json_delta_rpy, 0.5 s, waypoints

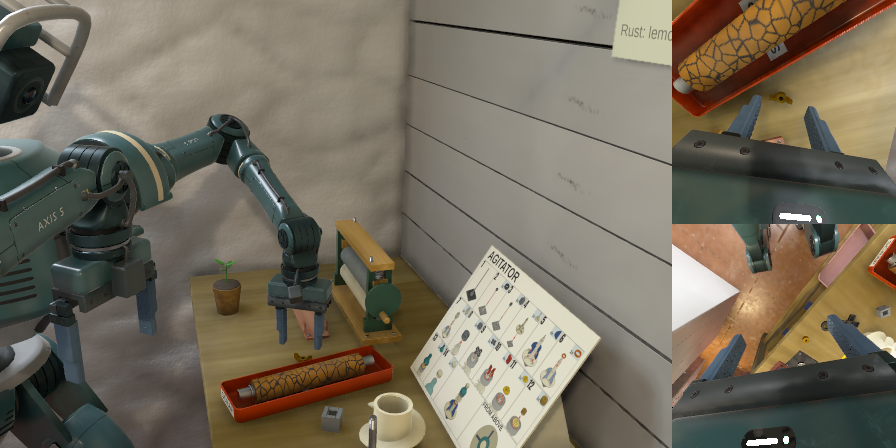R 283 -58 276, 0 0 -100, 0 100 0, 110. L 283 407 51, 0 0 -100, -99 -17 0, 58. Base. Camera 809 -575 675, -40 86 -33, 91 42 1

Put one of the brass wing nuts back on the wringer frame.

{"right": {"position": {"x": 0.0, "y": -0.1, "z": 0.0}}, "left": {"position": {"x": 3.3, "y": 2.8, "z": -17.4}, "rotation": {"roll": 0.0, "pitch": -0.1, "yaw": 0.1}, "grip": 0.43}, "base": {"forward": -0.1, "left": 0.0, "turn_left": 0.0}}
